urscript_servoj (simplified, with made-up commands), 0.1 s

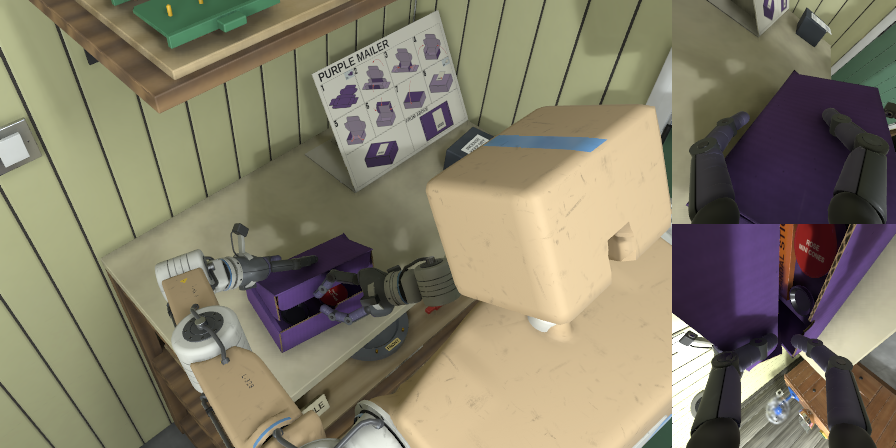R joints 48 26 -91 115 8 -56 -96, 414 8 96, 67 53 -53, -64 4 -77, 15, tips 0 -16 146, 0 16 147. L joints 72 3 -88 23 -43 48 160, 533 0 97, 6 -88 -47, -79 -33 52, 86, tips 0 53 146, 0 -49 147. Torso joints 554. Base. Camera -140 397 1053, 54 -41 -74, -60 -80 0
right: servoj([0.8445, 0.4574, -1.5914, 2.0014, 0.1387, -0.9837, -1.6678])
right: rq_move(225)
right: set_thumb([0.000, -0.016, 0.146])
right: set_index([0.000, 0.016, 0.147])
left: servoj([1.2483, 0.0548, -1.5347, 0.4027, -0.7449, 0.8375, 2.7852])
left: rq_move(81)
left: set_thumb([0.000, 0.053, 0.146])
left: set_index([0.000, -0.049, 0.147])
set_torso([0.554])
set_base([0.000, 0.000, 0.0000])

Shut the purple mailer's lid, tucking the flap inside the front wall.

right: servoj([0.8339, 0.4592, -1.4724, 1.9889, -0.1604, -0.9702, -1.4407])
right: rq_move(220)
right: set_thumb([0.000, -0.019, 0.147])
left: servoj([1.2343, 0.0760, -1.5259, 0.4405, -0.7356, 0.8111, 2.7060])
left: rq_move(86)
left: set_thumb([0.000, 0.050, 0.147])
set_base([0.000, 0.000, 0.0003])
